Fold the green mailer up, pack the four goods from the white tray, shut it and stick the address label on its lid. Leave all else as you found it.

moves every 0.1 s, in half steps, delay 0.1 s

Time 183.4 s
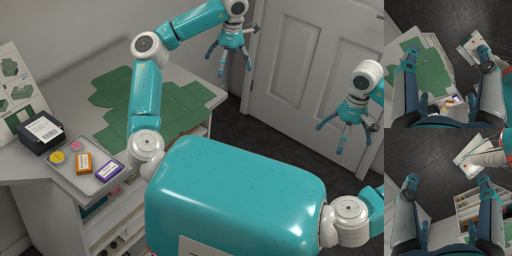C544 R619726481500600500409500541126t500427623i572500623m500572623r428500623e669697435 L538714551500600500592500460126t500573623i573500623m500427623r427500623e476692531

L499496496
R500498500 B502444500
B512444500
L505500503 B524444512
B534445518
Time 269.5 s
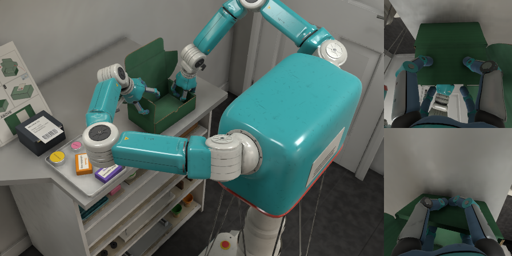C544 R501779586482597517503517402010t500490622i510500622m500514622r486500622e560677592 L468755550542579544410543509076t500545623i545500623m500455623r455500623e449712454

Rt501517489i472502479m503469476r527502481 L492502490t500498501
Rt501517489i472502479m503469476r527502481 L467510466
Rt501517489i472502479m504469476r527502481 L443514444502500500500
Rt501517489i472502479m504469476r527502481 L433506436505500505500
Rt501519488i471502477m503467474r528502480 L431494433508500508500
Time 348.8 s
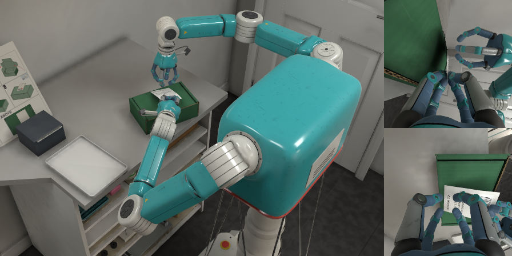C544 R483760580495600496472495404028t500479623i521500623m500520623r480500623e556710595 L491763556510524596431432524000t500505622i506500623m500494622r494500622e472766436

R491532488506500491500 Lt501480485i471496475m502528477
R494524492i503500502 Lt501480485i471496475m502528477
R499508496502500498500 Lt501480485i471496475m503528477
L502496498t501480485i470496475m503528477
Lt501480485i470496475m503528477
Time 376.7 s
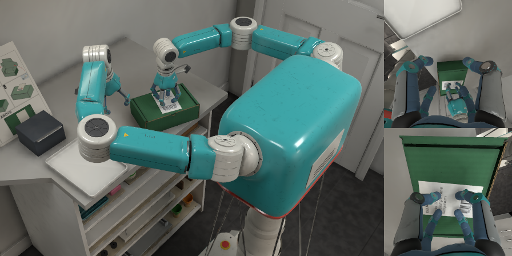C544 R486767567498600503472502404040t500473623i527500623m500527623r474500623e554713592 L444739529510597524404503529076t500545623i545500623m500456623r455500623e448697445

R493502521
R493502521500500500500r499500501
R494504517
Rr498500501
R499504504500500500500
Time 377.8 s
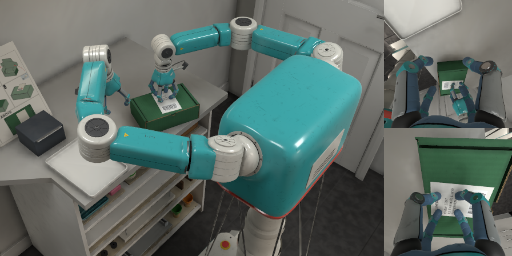C544 R484766572499600502472502404040t500473623i527500623m500527624r472500623e553712592 L444739529510597524404503529077t500546623i545500623m500455623r454500623e448697445

R520452504498500502500t500495500i505500500r495500500 Lt500508500i509500500m500491500r491500500
R541452507497500503500t500497500i504500500r498500500 Lt500503500i504500500m500496500r496500500
R568454515496500507500t500491500i511500500m500510500r492500500 Lt500509500i510500500m500491500r490500500
R587454522494500507500t500496500i505500500m500504500r497500500 Lt500504500i504500500m500496500r497500500
R595456524492500506500t500489500i511500500m500511500r489500500 Lt500511500i511500500m500489500r490500500
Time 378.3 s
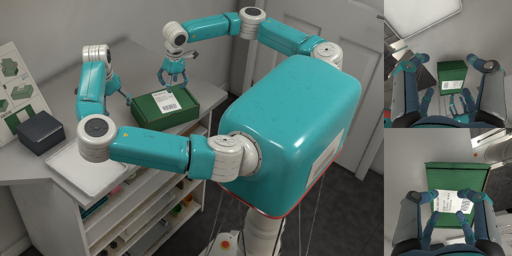C544 R494755575495600500472499404056t500465623i534500623m500534623r466500624e561708601 L444739529510596524404503529095t500554623i555500624m500446623r445500624e448697445

R598454522492500506500t500497500i503500500m500503500r497500500 Lt500502500i502500500m500497500r498500500
R598454522492500506500t500490500i510500500m500511500r490500500 Lt500509500i509500500m500490500r490500500
R598454522492500508500t500497500i504500500m500504500r497500500 Lt500502500i502500500m500498500r498500500
R598454522492500508500t500490500i511500500m500511500r489500500 Lt500510499i510500499m500490499r490500499
R592456521494498507500t500484500i517500500m500516500r483500500 Lt500508500i510500499m500491499r490500499
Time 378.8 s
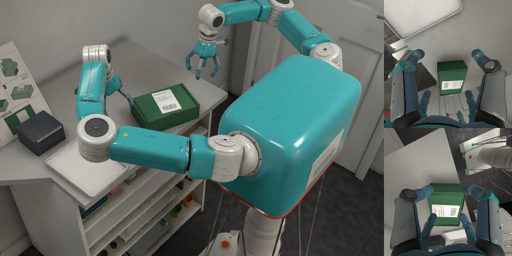C544 R520743581487599494473490404074t500456623i543500623m500544623r457500624e587704617 L444739529510597524404503529113t500563623i563500624m500437624r437500624e448697445

R557472511t500476500i524500500m500524500r476500500 Lt500508499
R520490502498500500500t500480500i523500499m500523499r477500499 Lt500504500m500496500
Lr499500500
Rt500494499
hold
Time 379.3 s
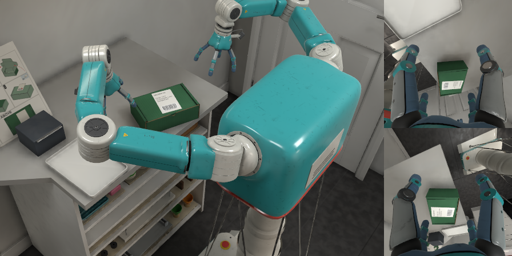C544 R530739583485598491473487404126t500430624i572500623m500571623r429500623e601702621 L444739529510597524404503529126t500573623i573500623m500427623r427500623e448697445

Rm500501500
Rt500499500
hold
hold
hold
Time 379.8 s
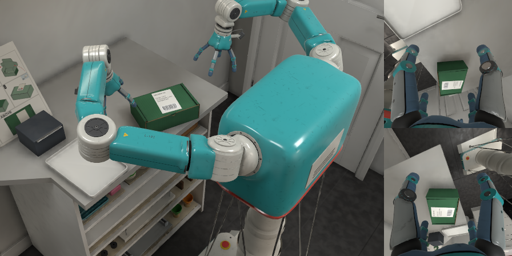C544 R530739583485598491473487404126t500427623i573500623m500573623r427500623e601702621 L444739529510597524404503529126t500573623i573500623m500427623r427500623e448697445

hold
hold
hold
hold
hold
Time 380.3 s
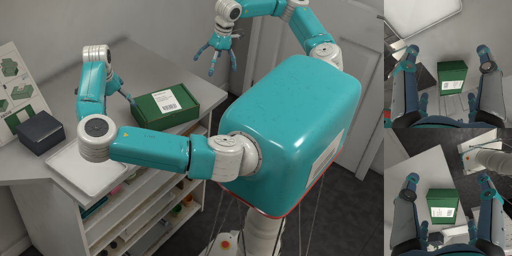C544 R530739583485598491473487404126t500427623i573500623m500573623r427500623e601702621 L444739529510597524404503529126t500573623i573500623m500427623r427500623e448697445

done
